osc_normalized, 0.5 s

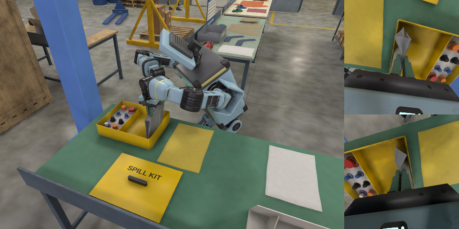R 378 15 206, -1 0 -100, -70 71 1, 5. L 470 109 205, 0 0 -100, 70 -71 0, 7. Base. Camera 753 1164 996, -30 -75 -59, -92 38 -1

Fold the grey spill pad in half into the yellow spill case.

[0.024, -0.027, -0.184, 0.000, 0.000, 0.000, 0.93, 0.024, -0.028, -0.180, 0.000, 0.000, 0.000, 0.91, 0.000, 0.000, 0.000]
